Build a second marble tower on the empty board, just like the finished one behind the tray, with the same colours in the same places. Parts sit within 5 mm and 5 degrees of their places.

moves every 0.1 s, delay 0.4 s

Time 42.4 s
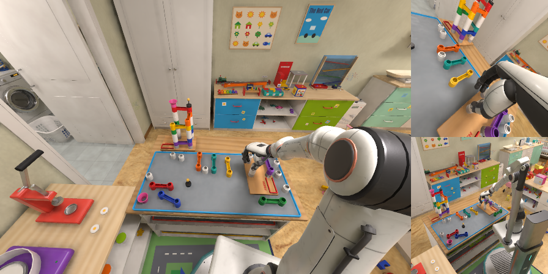C543 R563675372500600500462500592039t521537676i534596678m509597678r486557594l470556585e558544272

R471491490499505501500t500506499i500498500m500497499r500501496l501501497
R474493491499505501500t500499500i500501500m500500499r500500501l501500500
R478495492499505501500m500501501
R480496493499504500500m500502501r500500503
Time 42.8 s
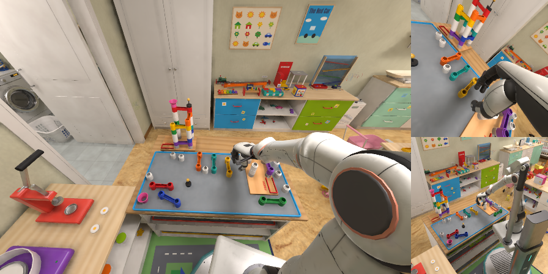C543 R545668367501600501474500597035t522539676i534595678m509596678r486557593l470556584e549539258

R480496493500504500500r500500501l500500501
R480496493500505501500
R480497492500505501500
R480499493500504500500
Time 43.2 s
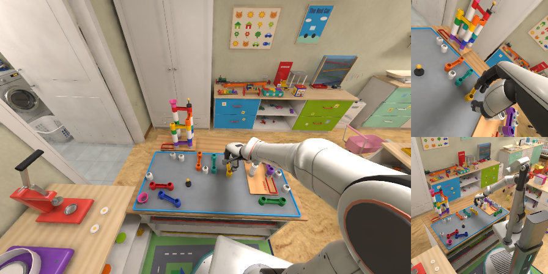C543 R534665363500600500481500598035t522539676i533595678m509596678r486557594l470556584e547538251

R480499493500504500500
R479499493500504500500
R478500493500505500500
R474503491500506501500
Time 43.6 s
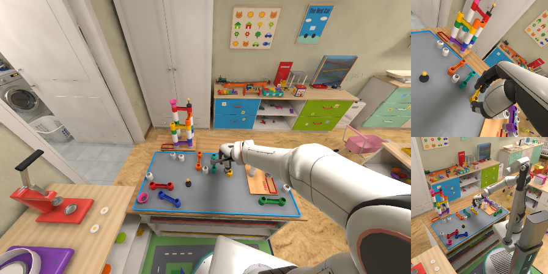C543 R524663360500600500488500599037t522538676i533596678m509596678r486557594l470556585e546537247

R470505490500506501500
R468507489500506500500
R462510488500508500500
R456514486500509501500
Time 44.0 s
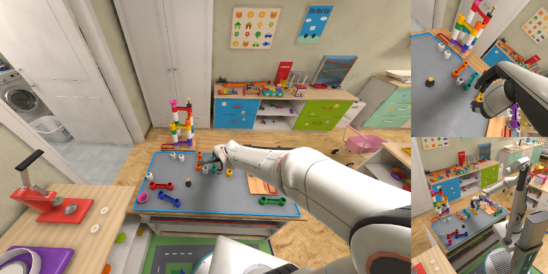C543 R515662357501600500495500600037t522538676i533596678m509596678r486557594l470556585e545537246

R454519485500509501500
R456523485500509501500
R456526485499509501500
R458526486499508501500
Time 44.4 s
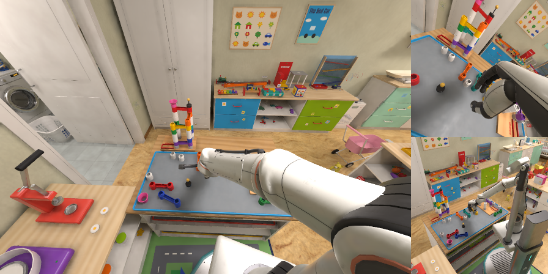C543 R499666352501600500506500600037t522538676i533596678m509596678r486557594l470556585e543538248

R459526486500508501500
R458526486500508501500
R458526486500508501500
R460525486499508501500
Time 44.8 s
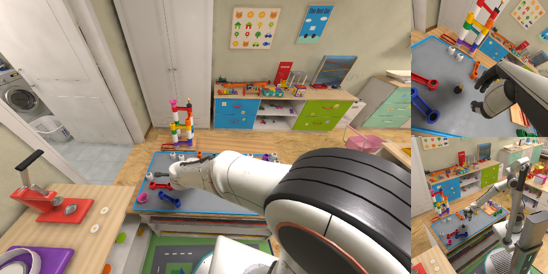C543 R479676346501600500520500598037t522538676i533596678m509596678r486557594l470556585e531540258

R465522488499507501500
R470518490500506501500
R478514492500504501500
R485510494499503501500
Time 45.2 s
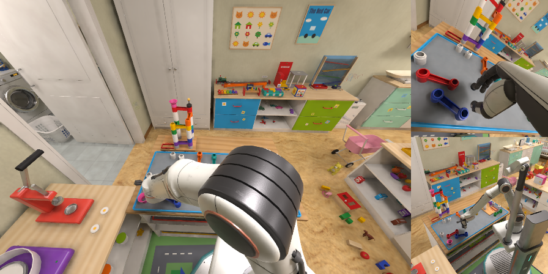C543 R461687340501600500533499594037t522538676i533596678m509596678r486557594l470556585e514547265

hold
R499501500
hold
hold
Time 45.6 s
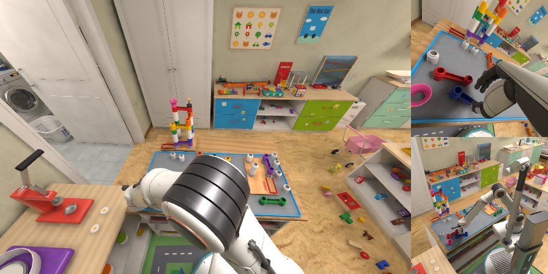C543 R449694336500600500541500591037t522538676i533596678m509596678r486557594l470556585e501555268

hold
hold
R502500500
hold
R502501500
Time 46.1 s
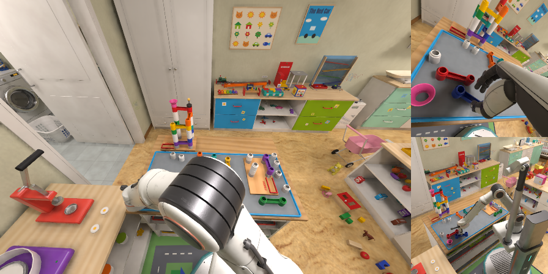C543 R447694335500600499542501591037t522538676i533596678m509596678r486557594l470556585e500556268

hold
R501501500
hold
R501505500
R501512499501500500500
R501519499
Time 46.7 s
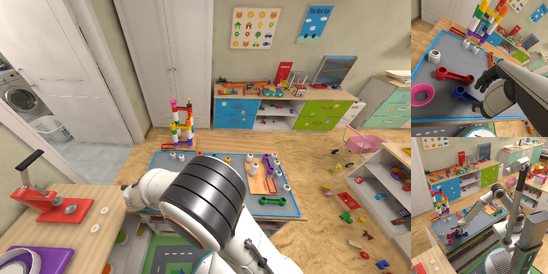C543 R448694335500600499542501591037t522538676i533596678m509596678r486557594l470556585e500556268

R501523499
R501522500t500505500i500494500m500494500
R501517499t500511500i500489500m500488500
R501511499i500488500m500488500
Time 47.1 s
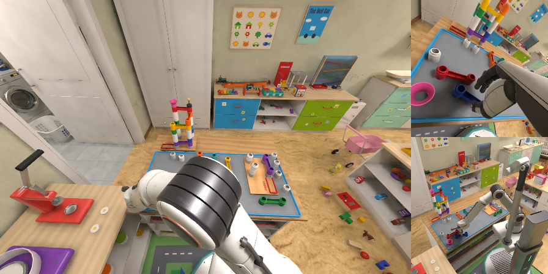C543 R448698335500600500542500591037t522538676i533596678m509596678r486557594l470556585e499557269

R501506500t499500500i500499500m500499500
R500503500t500503499i500499499m500499499r500500498l500500499
Rt501509497i499498498m500498498r500500496l500500496
Rt501513497i499494498m500494498r500500496l501500496
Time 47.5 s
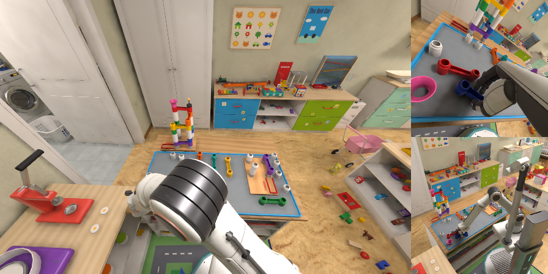C543 R448706335500600500542500591022t522544676i534588678m509588678r486557594l470556585e494561271

Ri499494499r500500496l501501496
Rt501509498r500500496l501501496
Rr500500496
Rr500501496l500501497
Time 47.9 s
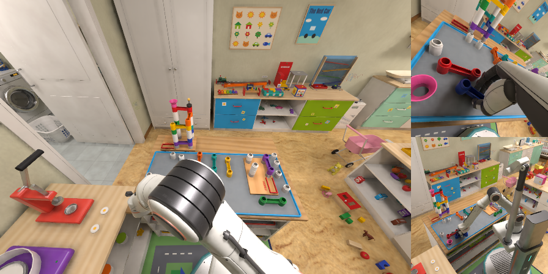C543 R448707335500600500542500591018t522547676i533587677m509587677r486557591l470556582e494562272

R501495500r500501496l500501497
R501487500
R507479502500499500500r499501496l500501497
R515474506
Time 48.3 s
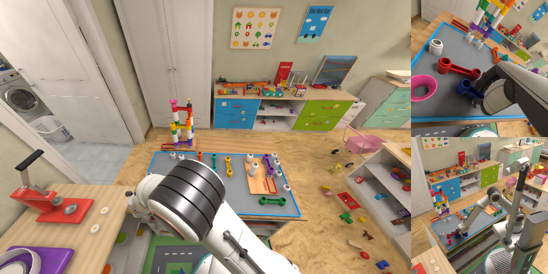C543 R448707335500600500542500591018t522547676i533586678m509586678r486557586l470557578e494562272

R525473512500498500500
R536475517499497500500r500502498l500501498
R542480520499497500500
R544483520500497499500
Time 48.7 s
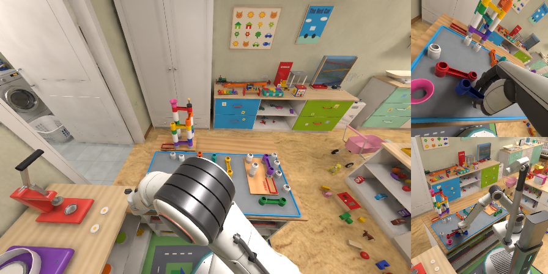C543 R450700336500600500541500591018t522547676i533586678m509586678r486558582l469558574e497559270

R545485520501497499500
R546486521501497500500
R546485521500497500500
R545485521501497499500
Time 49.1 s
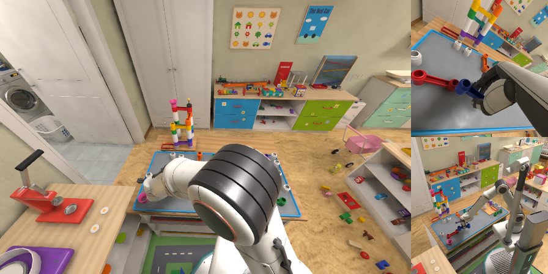C543 R465690344500600499537501593018t522547676i533586678m509586678r486560580l469559572e510550269

R545486520501497499500
R546486521501497499500
R547487521501497499500
R546488521501496499500
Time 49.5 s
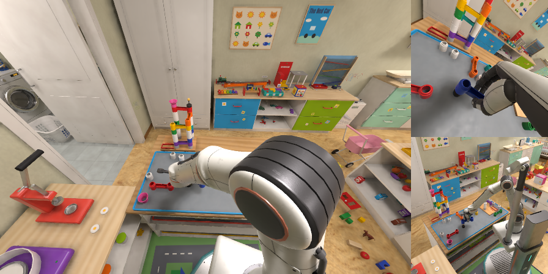C543 R485683353499600499532501595018t522547676i533586678m509586678r486560580l469559572e523545267

R545490520501497500500
R546491520500497500500
R547492521500497499500
R546493521501497499500
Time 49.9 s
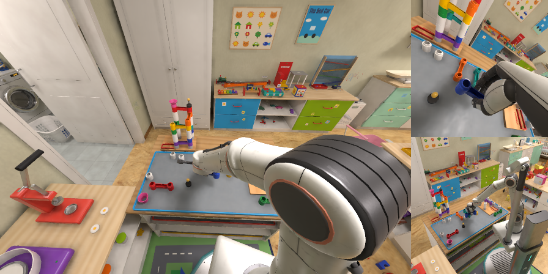C543 R505677363500600499526501596018t522547676i533586678m509586678r486560580l469559572e534542265

R547495521501497500500
R547496521501497500500
R543497519501497499500
R538498516501497499500
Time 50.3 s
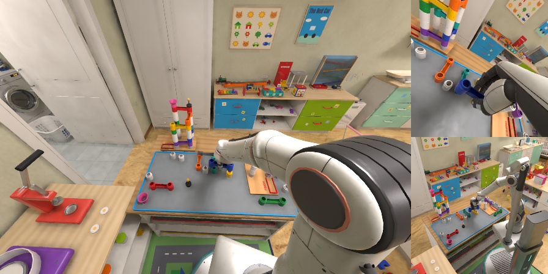C543 R524673372500600499521501598018t522547676i533586678m509586678r486560580l469559572e540541265

R534498515501497499500
R532499514501498499500
R532500513501498500500
R532500513500497500500
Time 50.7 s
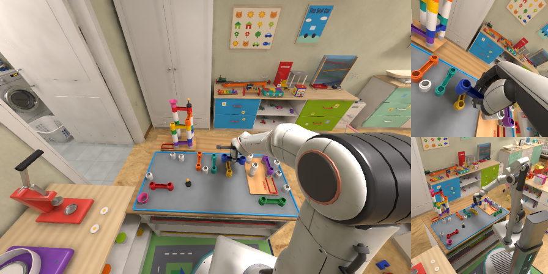C543 R543672382500600499516501599018t522547676i533586678m509586678r486560580l469559572e545542269

R535500515500497499500
R538500516501497499500
R540500517501497500500
R544500519501496500500
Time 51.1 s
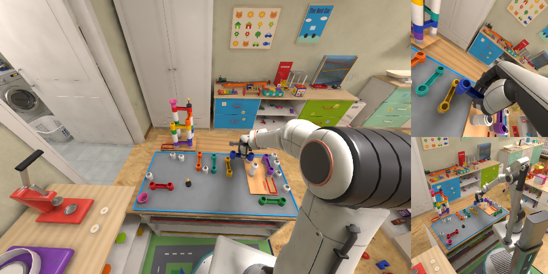C543 R557672388500600499513501599018t522547676i533586678m509586678r486560580l469559572e550544274

R543502519501496500500
R538505516501497500500t500509497m499495498r499501499
R529509512501498499500
R518512507
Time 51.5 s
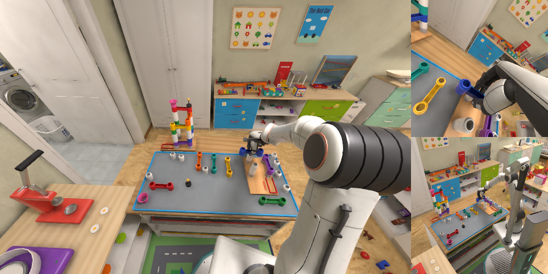C543 R574671396500600499508501600018t522547676i533586678m509586678r486560580l469559572e556548281

R509511503
R503506500
hold
hold
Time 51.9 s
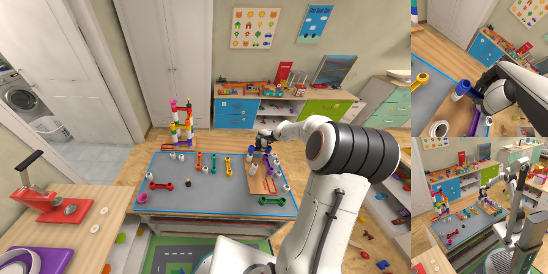C543 R589674403500600499503501600018t521547676i533586678m509586678r485561579l469560572e564554289

R499501499
hold
R499501498
R498501498
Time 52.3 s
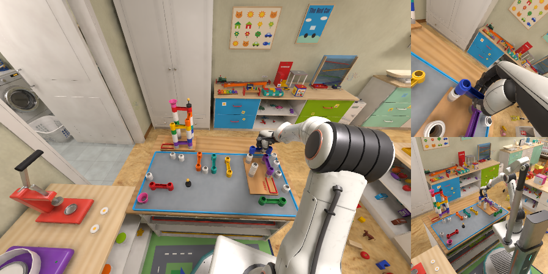C543 R590677404500600500504500600018t521547676i533586678m509586678r485561579l469560572e566556291

hold
hold
hold
R501504499
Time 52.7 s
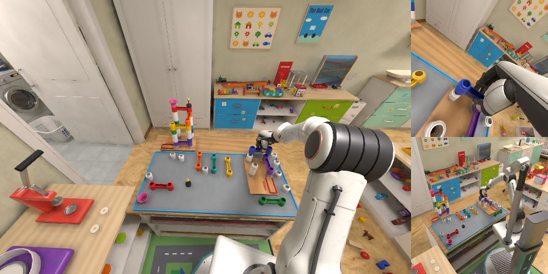C543 R590677404500600500504500600018t521547676i533586678m509586678r485561579l469560572e565555291

R502509499
R501514498
R500515499501500501500
R500511499
R501507499
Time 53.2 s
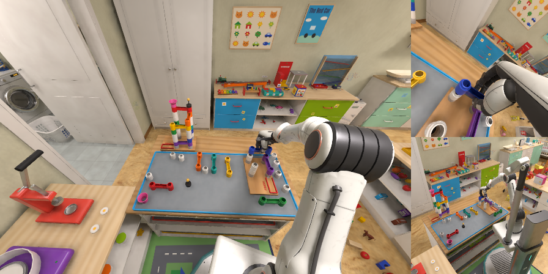C543 R590677404500600500504500600018t521547676i533586678m509586678r485561579l469560572e565556291

R500505498
R500505498
R500505499
R500505499
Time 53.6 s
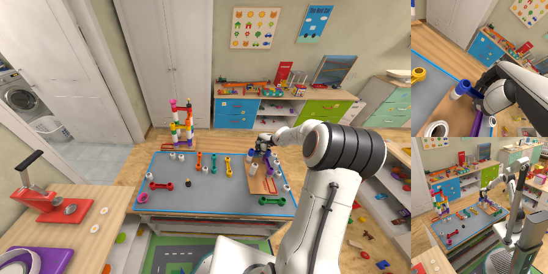C543 R590683404500600500504500600018t521547676i533586678m509586678r485561579l469560572e567558293

R500503499
R500502499
hold
hold
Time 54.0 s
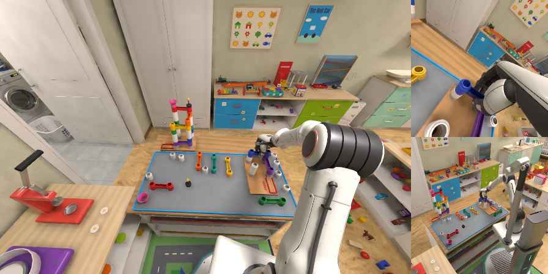C543 R590685404500600500504500600018t521547676i533586678m509586678r485561579l469560572e567559294

Rt500507499i500496499m500497499
R500501498t500502500i500499500m500499500
Rt500499500i500501500m500501500
Ri500502500m500501500
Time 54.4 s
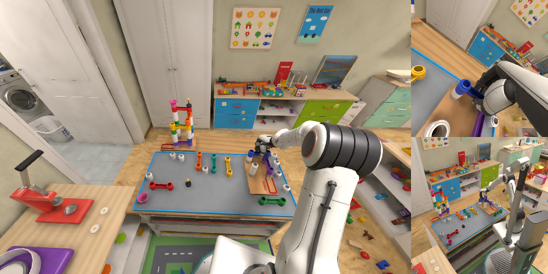C543 R590686404500600500504500600017t521546676i533585678m509585677r485561579l469560572e567559294

R500501499t500498500i500502500m500502500
Rt500498500i500503500m500503500
R500499499t500494500i500507500m500507500r500499502l500499502
R500496499
R500492499r500499507l501497507
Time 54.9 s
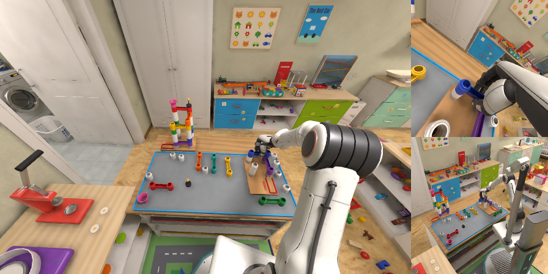C543 R590686404500600500504500600021t521545676i534587678m509587678r485561579l469560572e567559294

R501487498i500502500m500502500r500499505l501498504
R507479492t501493500i500507500m500507500r500498510l501498508
R514475485t501491501i500508500m500508500l501499506
R524478476m500507500r500499507l501499506
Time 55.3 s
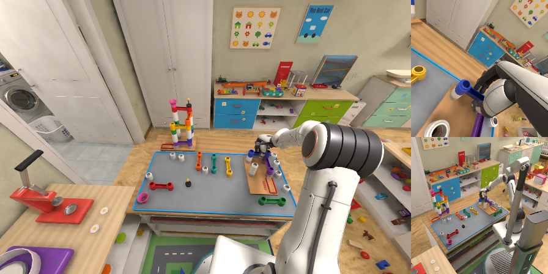C543 R590685404500600500504500600033t521539676i534594678m509594678r486560581l468559574e567559294

R532486469499500500500
R533503466i500501500
R530518467
R527531470
